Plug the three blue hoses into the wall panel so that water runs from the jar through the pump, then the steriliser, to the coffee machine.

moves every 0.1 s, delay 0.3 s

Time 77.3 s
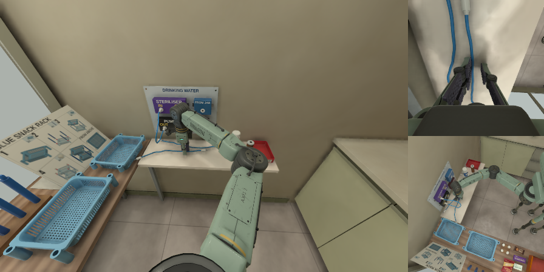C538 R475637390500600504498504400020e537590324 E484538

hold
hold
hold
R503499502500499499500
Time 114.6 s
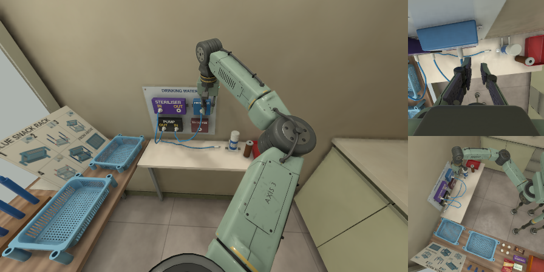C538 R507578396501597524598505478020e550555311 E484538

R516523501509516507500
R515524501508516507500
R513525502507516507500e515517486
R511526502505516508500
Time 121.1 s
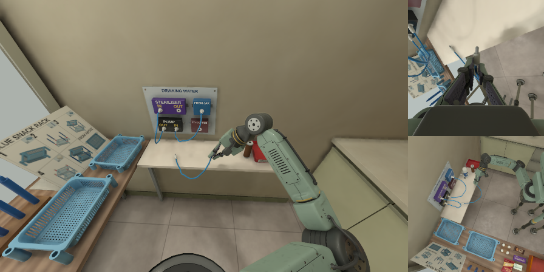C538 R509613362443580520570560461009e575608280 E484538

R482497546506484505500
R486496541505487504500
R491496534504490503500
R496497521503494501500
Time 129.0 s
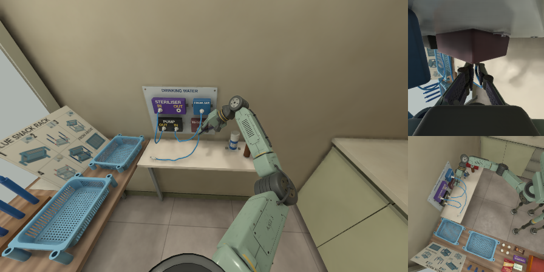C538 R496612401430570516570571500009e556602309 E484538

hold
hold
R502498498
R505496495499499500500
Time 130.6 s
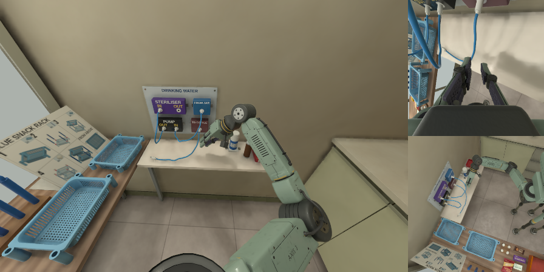C538 R500612372448581527585547525020e571609287 E484538

R460512481508492484500e493483521
R457512484507492484500e485481531
R455511487506491484500e479476538
R455510491504490485500e473474542
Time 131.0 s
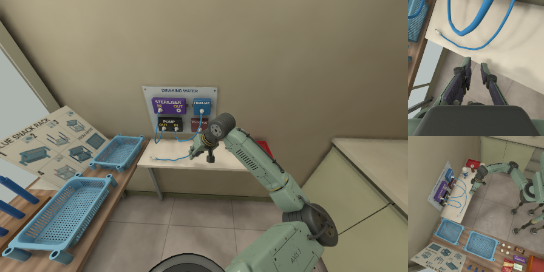C538 R488617362461586533589526538020e571606288 E484538

R455510494502489485500
R455510496501489485500
R455510499499488485500
R454509502498487486500
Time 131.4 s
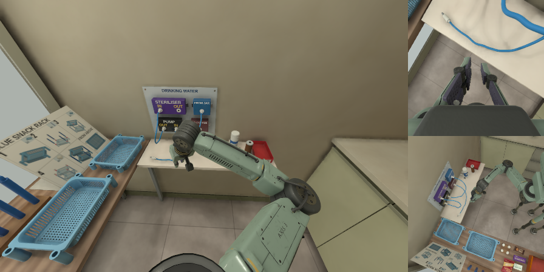C538 R469622356476590537586502551020e563597303 E484538

R454509506496486487500e447480534
R456509508496486488500
R458507514495485489500
R462507520494485490500
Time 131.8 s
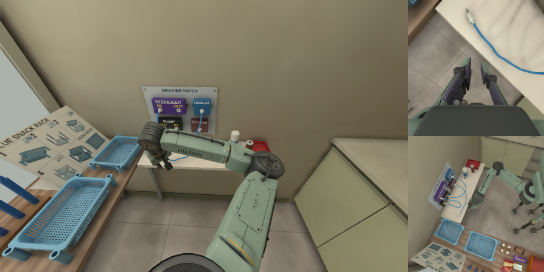C538 R451626356490594533575485565020e544588320 E484538

R477504528494484491500
R493502533494484492500
R508501532495486494500
R515501525496489496500
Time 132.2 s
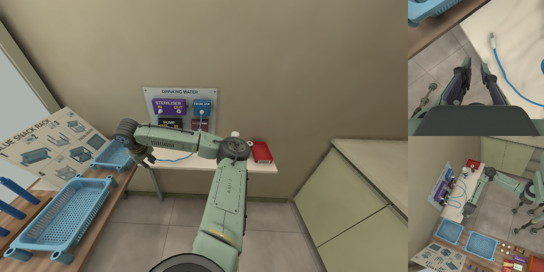C538 R434630361500597525556479580020e521584331 E484538

R514501515498493498500
R508501507500497499500
hold
R500501501
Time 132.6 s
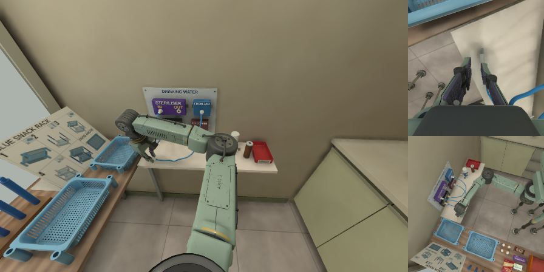C538 R435631374506598517536482592020e516582332 E484538

R500501500500500500500
hold
R500500500
hold
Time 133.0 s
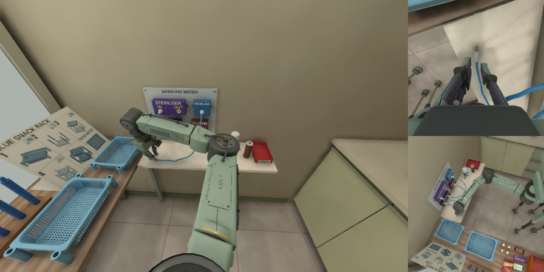C538 R436632375506598517535482592020e516582332 E484538

R501501500
R502505501
R503510502
R503515503
R502515502
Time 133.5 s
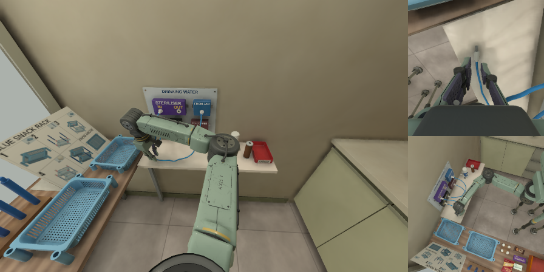C538 R436632375506598517534482592020e516582332 E484538

R502511501
R501505501
hold
R500501500500500500480
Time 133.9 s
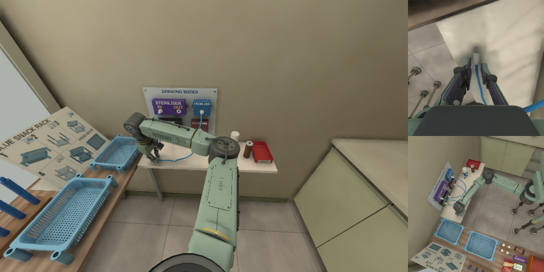C538 R437638376506598517534482592020e517585332 E484538

R500501500
hold
hold
hold
hold
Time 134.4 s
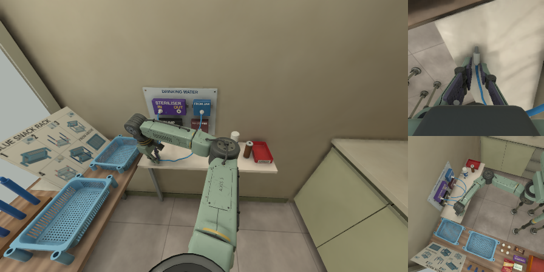C538 R437638376506598517534482592011e517586332 E484538

hold
hold
R500496500
R499491498
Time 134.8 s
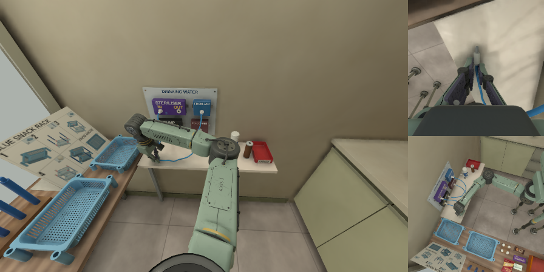C538 R437638376506598517534482592009e517586332 E484538

R499486493501501500500
R500483487502503501500
R504482475504507504500e519493495
R509483465506510506500e527494492
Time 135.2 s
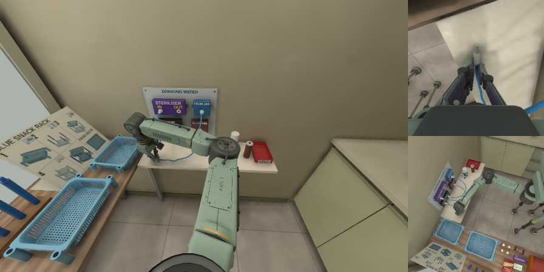C538 R437636376506598517535482592009e517585332 E484538

R516480459508513508500
R521475461508515509500
R527469469507517510500
R532465476505517510500e542475478
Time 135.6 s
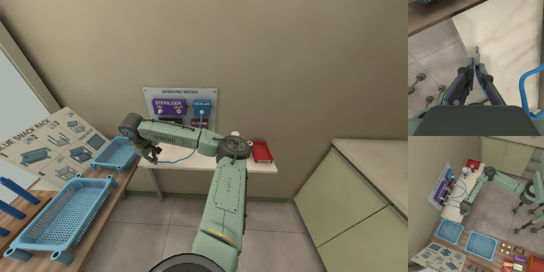C538 R441628362501596526548476584009e527583329 E484538

R535463485503517510500e539471476
R536461493502518509500
R536459502500519510500e532481475
R535461509497518509500e527474475
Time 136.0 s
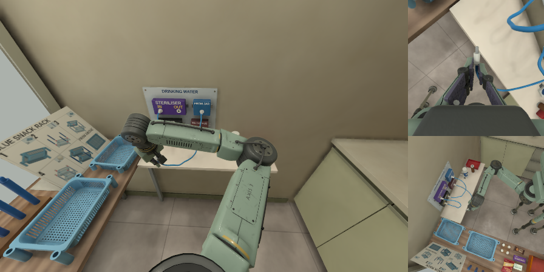C538 R453613352495593535569478568009e544575320 E484538

R533460517494518507500e518475481
R530463522492518506500e510473485
R526467529491518504500e500469491
R522467536491518503500e490472500
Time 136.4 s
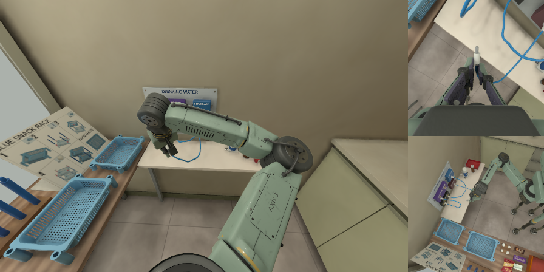C538 R467597355492594534587490548009e555568311 E484538

R512474543489517502500e476479513
R502482547489517501500e464483522
R491491549489517499500e452486528
R483498546489516498500e444491530
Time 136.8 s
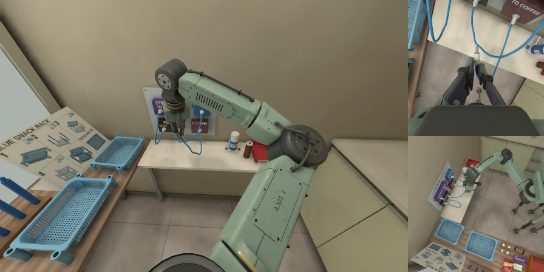C538 R476585367494597524596499528009e554558309 E484538

R479505541491514498500e444496527
R479508534493511498500e449499521
R486507521497506498500
R493504511499503499500
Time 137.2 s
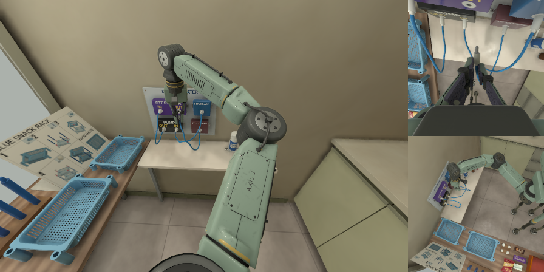C538 R472582386498600506600502505009e535553320 E484538

R498502504
hold
hold
hold
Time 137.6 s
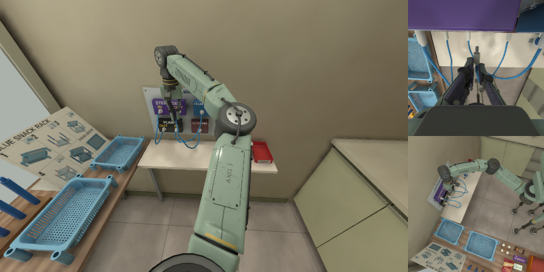C538 R467584394500600501600500496009e520553326 E484538

R500500503
R500500506
R500500509
R500500510
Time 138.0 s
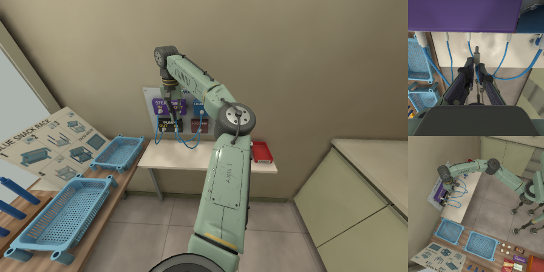C538 R467584394500600502600500496009e519553326 E484538

R500500509
R500500508
R501500507
R501500507501500500500
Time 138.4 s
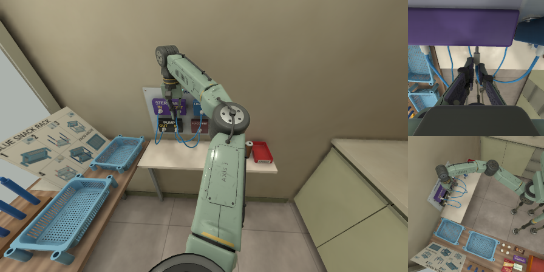C538 R467584398500600501600500496009e517553327 E484538

R501499507502499500500
R502499508503499500500
R503499509504499500500
R503499510
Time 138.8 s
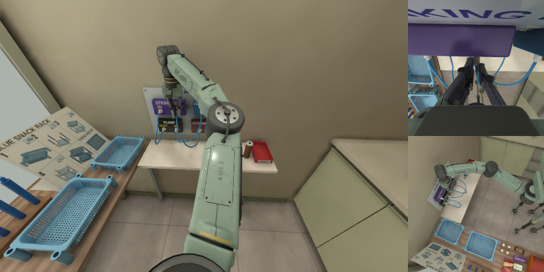C538 R467584401500600502600500497009e513553328 E484538

R503499512504500500500
R503500513505501499500
R503500511
hold
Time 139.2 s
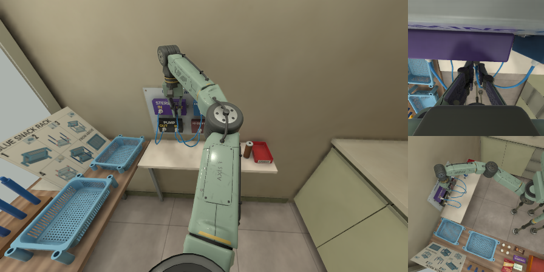C538 R467584403499600503600501499009e512553328 E484538

R503500510504501500500
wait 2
R502501507503501500500
R501501504502501500500
R500501501501500500500
R500501499500500500500
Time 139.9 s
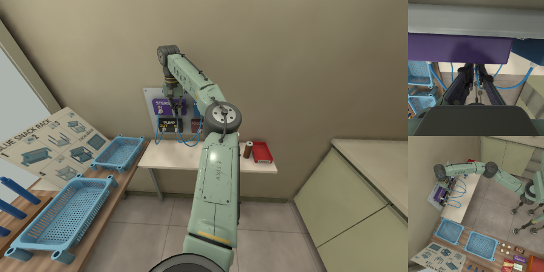C538 R467584403500600504600500499009e512553329 E484538

hold
R500500499
hold
hold
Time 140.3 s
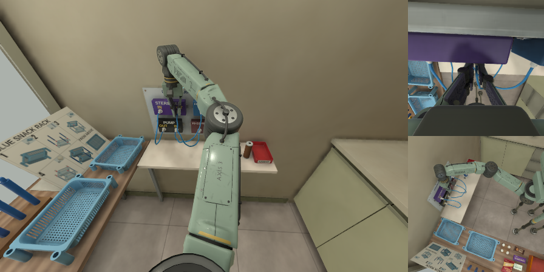C538 R467584402500600504600500499009e513553328 E484538

R500500498499500500511
hold
hold
R500500500
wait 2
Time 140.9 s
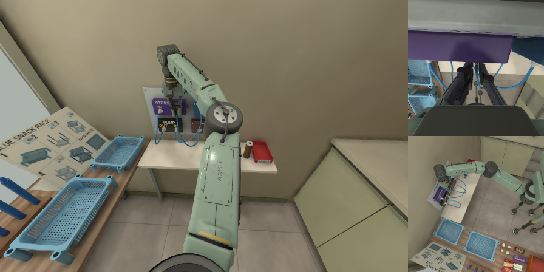C538 R467584402500600503600500499014e513553328 E484538

R500498500
R500494499
R501487496
R505480492
R514478486501500500500e518486490
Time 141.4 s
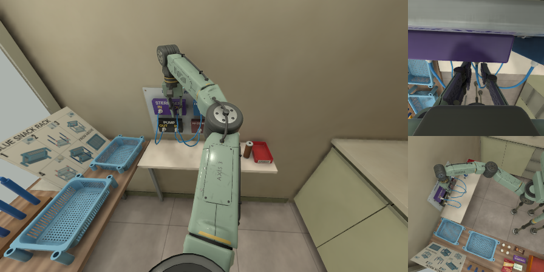C538 R467584402500600503600500499020e512553328 E484538

R527479480503500499500
R539484476506500498534
R546489475510500498500
R551495475512500498500
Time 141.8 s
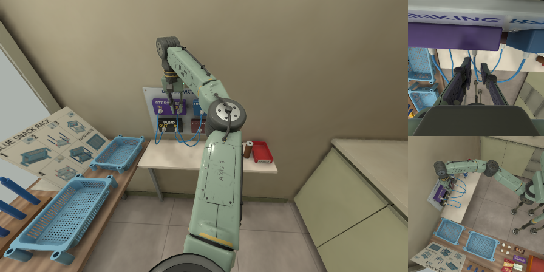C538 R470577399500600504600500499020e515549326 E484538

R552500478513500497500e561501462
R554506481513500497500e558505458
R554511483513499497500e554512457
R553517485513499497500e550520457
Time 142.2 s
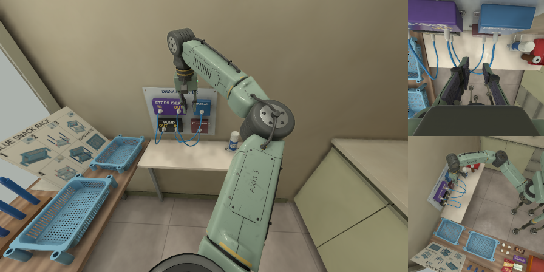C538 R487571389503598517600497499032e539547315 E484538

R552521487513499497500e546524455
R550523489513498498500e540528455
R550526490513497498500e538534451
R549529491513497498500e533539451
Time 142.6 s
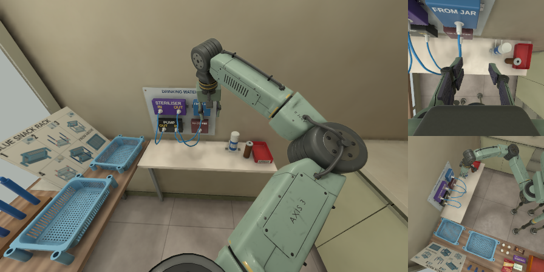C538 R510576382507593537600493499054e562552297 E484538

R548532492513496498500e528543450
R546534492513495500500e523550448
R545535491512493502500
R543536490510492504500
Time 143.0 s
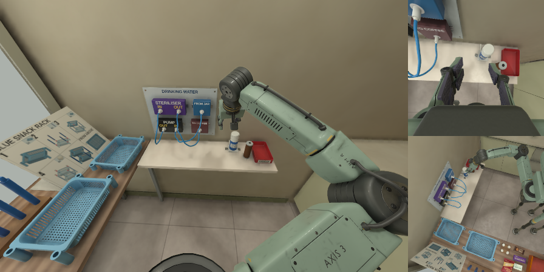C538 R530586377508584554600490500054e578565278 E484538

R541537490508491505500e503553451
R536534490506491506500
R531531491503492507500
R520522495501495505500
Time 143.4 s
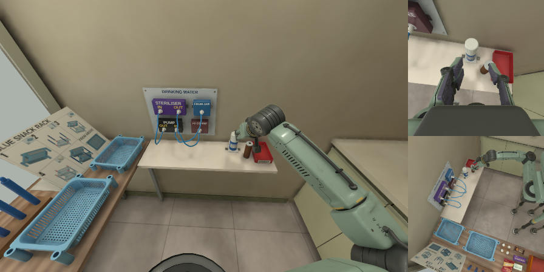C538 R548600374501573568599492508054e585588256 E484538

R510513499500498503500
R503505500500499501500
hold
hold
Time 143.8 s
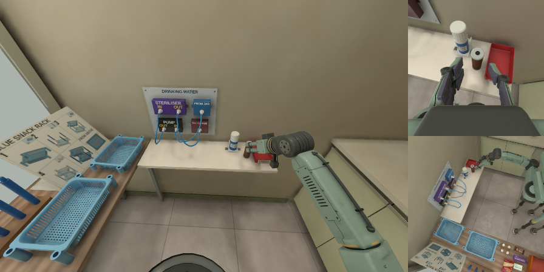C538 R561613370486568572598500519054e583604243 E484538

hold
R499503504
R498508508
R497515515
R496519520e498505515
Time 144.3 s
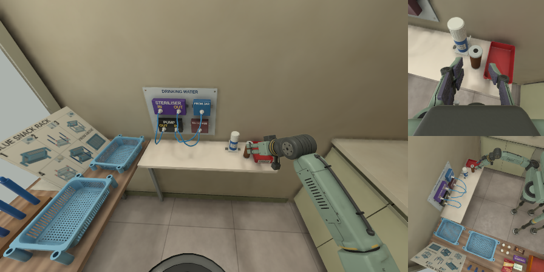C538 R562614371486568572598500519054e583605244 E484538

R495522523e498504517
R496521523
R497517517
R498511511
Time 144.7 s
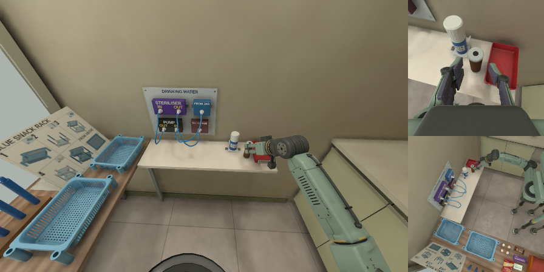C538 R561619376485568571598501520054e583606248 E484538

R499505505
hold
hold
R500500500500500499473
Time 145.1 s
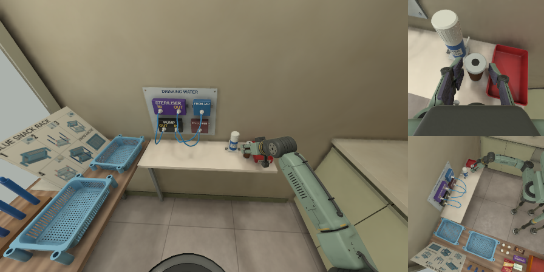C538 R559626383485568571598501519054e582609254 E484538

hold
R500500500500500500500
hold
hold
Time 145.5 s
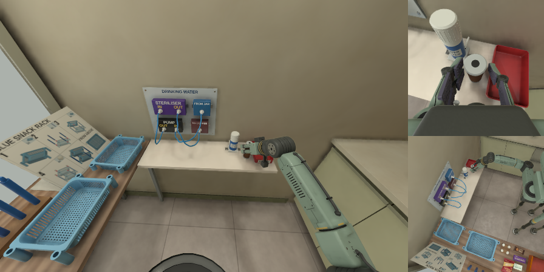C538 R559627384486568572598500519046e582609254 E484538

R500500500
hold
hold
R500497499500500500504
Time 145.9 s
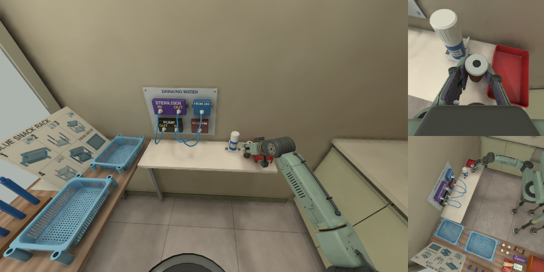C538 R559627384486568572598500519034e582609254 E484538

R500494499
R499493498
R498494497
R498496498
hold
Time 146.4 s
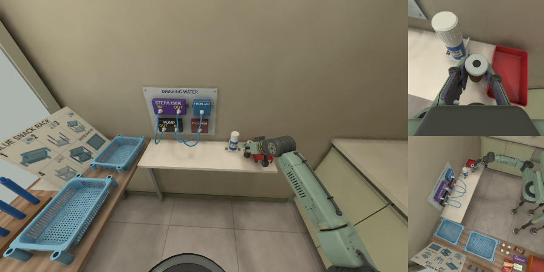C538 R559625384486568571598500519034e582608254 E484538

hold
hold
R492498493
R482496486
R469495479e501501488
